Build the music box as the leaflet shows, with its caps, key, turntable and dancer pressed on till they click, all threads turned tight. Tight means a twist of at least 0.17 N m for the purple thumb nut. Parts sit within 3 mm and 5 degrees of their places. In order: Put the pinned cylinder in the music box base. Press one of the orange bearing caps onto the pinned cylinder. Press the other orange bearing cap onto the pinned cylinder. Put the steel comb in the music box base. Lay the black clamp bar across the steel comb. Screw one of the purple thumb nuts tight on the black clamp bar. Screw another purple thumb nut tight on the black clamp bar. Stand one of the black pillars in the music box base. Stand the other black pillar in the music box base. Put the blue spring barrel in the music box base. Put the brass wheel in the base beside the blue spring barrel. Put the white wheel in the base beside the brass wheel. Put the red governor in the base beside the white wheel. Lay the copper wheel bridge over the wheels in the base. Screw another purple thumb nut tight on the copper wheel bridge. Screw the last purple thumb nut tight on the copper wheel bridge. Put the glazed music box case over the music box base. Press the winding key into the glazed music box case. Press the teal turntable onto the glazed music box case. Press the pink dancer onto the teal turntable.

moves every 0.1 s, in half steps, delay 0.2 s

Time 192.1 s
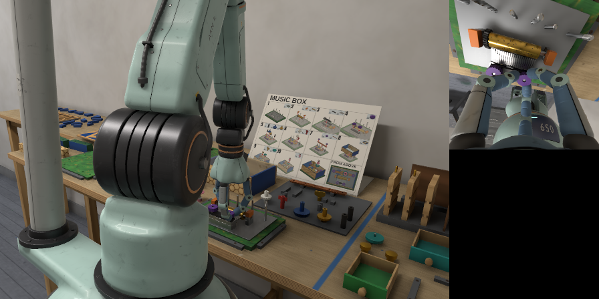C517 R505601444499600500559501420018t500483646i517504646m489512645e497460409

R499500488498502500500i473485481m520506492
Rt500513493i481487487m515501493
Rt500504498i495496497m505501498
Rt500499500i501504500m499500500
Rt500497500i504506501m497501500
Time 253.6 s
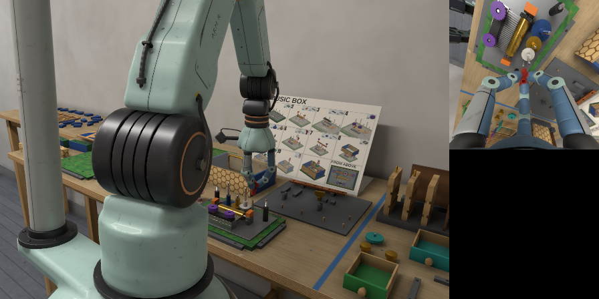C517 R521588459501600501560499580008t500487648i510506647m491506647e501459406

Rt500506497i496495497m503496498
hold
hold
R500506502496498500500
R500512504494496501500
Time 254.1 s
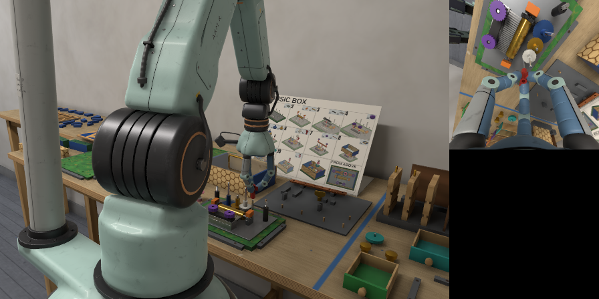C517 R521590459500600500560500580008t500487648i510506647m491506647e501460407

R500514502494496501500
R500514500
hold
R500504500
hold
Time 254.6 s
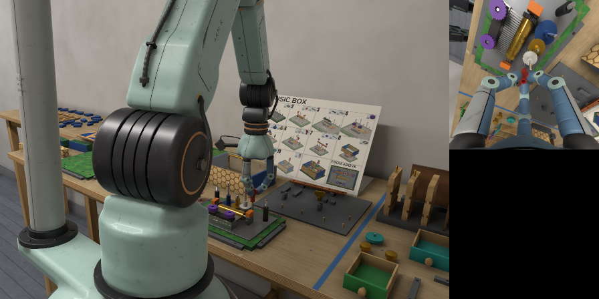C517 R521593459500600497558503582008t500487648i510506647m491506647e502462410

hold
R500514500
R500530500
R500540500
R500540500
R500530500
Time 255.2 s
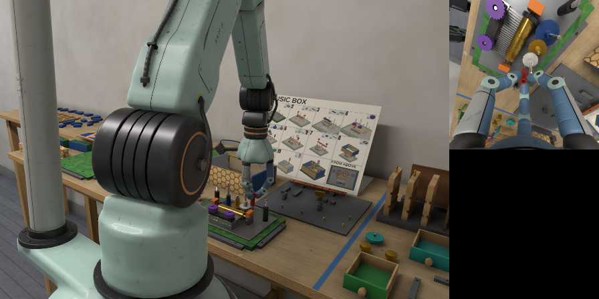C517 R521596459500600497558503582008t500487648i510506647m491506647e503464412

R500520500
hold
hold
hold
Rt500504499i498498499m501498499
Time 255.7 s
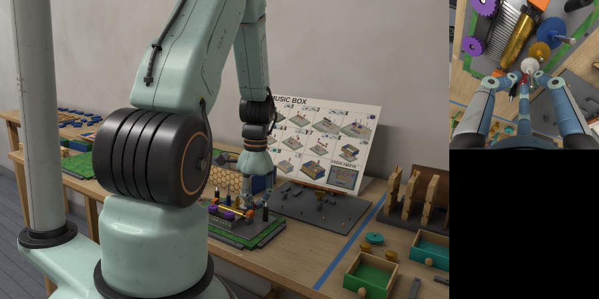C517 R521603459500600497558503582008t500487648i510506647m491506647e504468416

Rt500499500i499500500m501500500
Rt500498500i502501500m498501500
R500502500t500496500i504502500m496502500
Rt500495499i506503500m494503499
Rt500497499i507503501
Rt500499499i507503501
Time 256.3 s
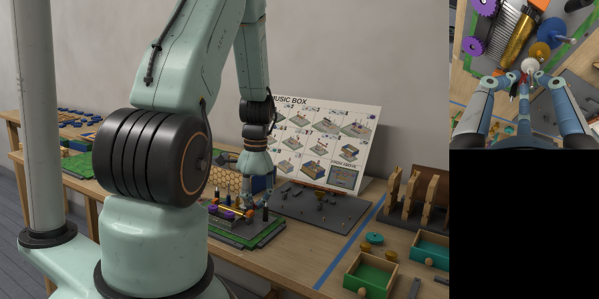C517 R521603459500600497558503582011t500484648i510507646m489507647e504468416

Rt500501499m499501500
R500492500i505502501
R500476500t500501500
R504452502i500500501
R509428509i498499500
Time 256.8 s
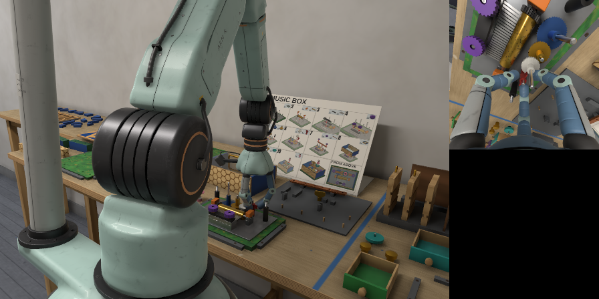C517 R521602459500600497558503582021t500482646i518510647m485509646e504466415

R526428521i497498500
R544450538500500500500
R562478554502500500500
R575500566
R580510570
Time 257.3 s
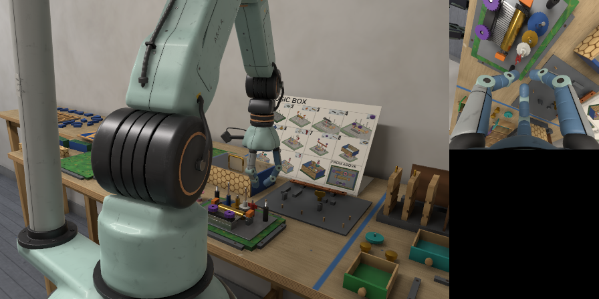C517 R526587464500600497558502582020t500483647i516509647m485509646e503462410

R582514571
R582514571502500498500
R580514570
R580514570504498499500
R582514572
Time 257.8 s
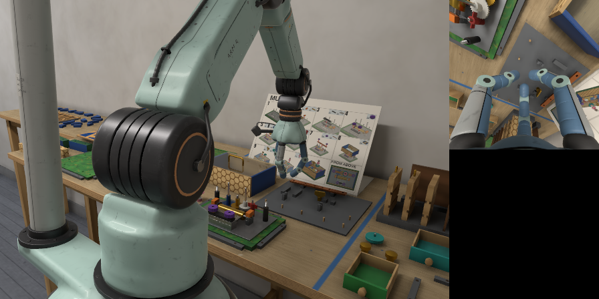C517 R547589482500600498558502582019t500483647i515509647m485509646e514476421

R580514568
R577514566502500498500
R563512558
R547510544
R531510528
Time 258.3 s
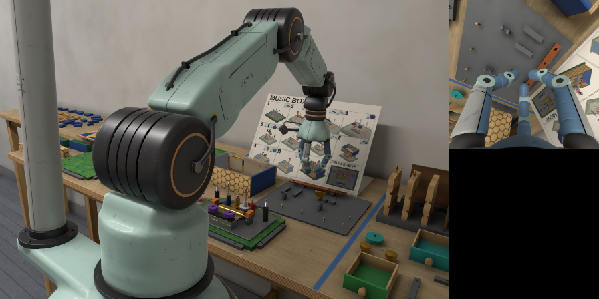C517 R569592501500600499557501582019t500483647i515509647m485509646e526501431

R516512514
R507510507502500498500
R502506502
hold
hold
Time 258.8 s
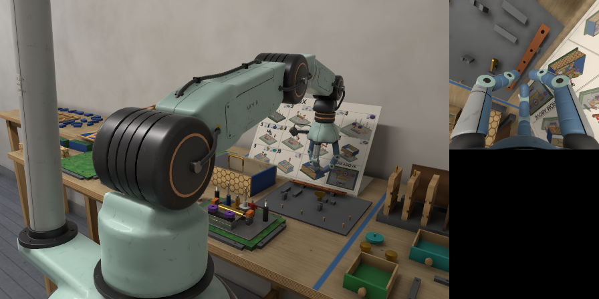C517 R576595507500600500557500582019t500483647i515509647m485509646e530519435

hold
hold
R500506500t500488500i510506500m490505500
R500514500
R500518500
R500518500t500497500
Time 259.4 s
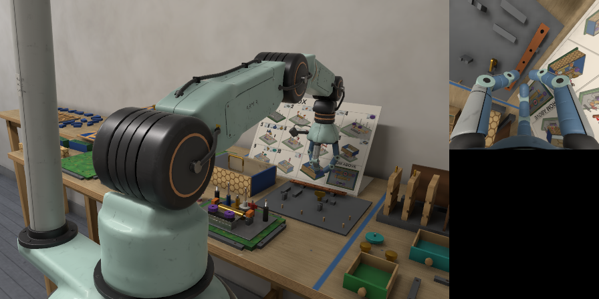C517 R576596507501600500557500582029t500477647i519511647m481511646e530519435

R502518500502498498500
R502518500
R500516502
R500520502
R500520500
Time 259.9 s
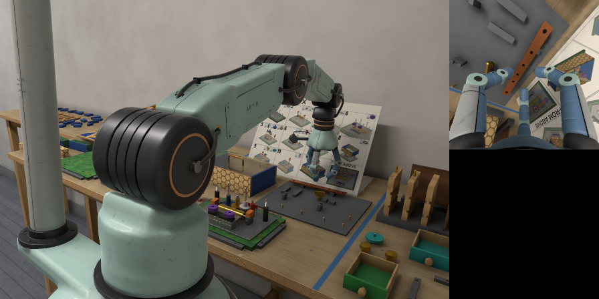C517 R577601507501600501556499583042t500471647i525514647m475514646e530520435

R500520500
R500520500
R500520500
R502520500
R502518500
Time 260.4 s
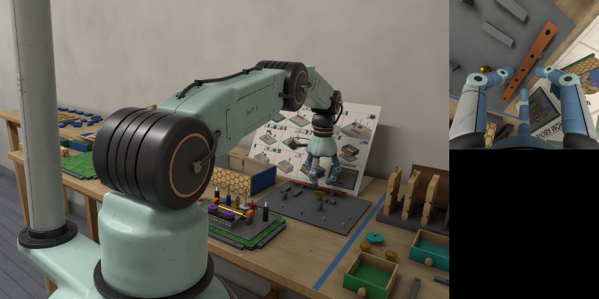C517 R577607507501600501556499583042t500471647i525515647m475514646e530524436

R500512500
hold
hold
hold
Rt500506500i495497500m504498500
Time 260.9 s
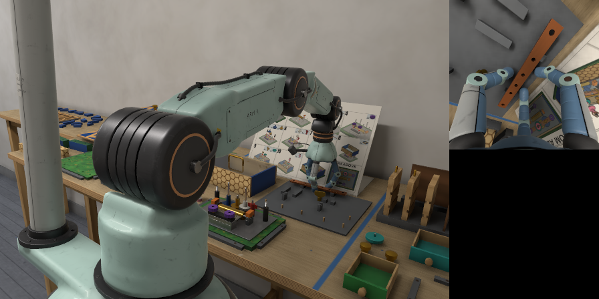C517 R577610507501600501556498583042t500471647i525515647m475514646e530526436

hold
Rt500506500i495497500m504498500
Rt500506500i495497500m504498500
Rt500501500i495497500m504498500
Ri495497500m504498500
Ri499499499m504497500
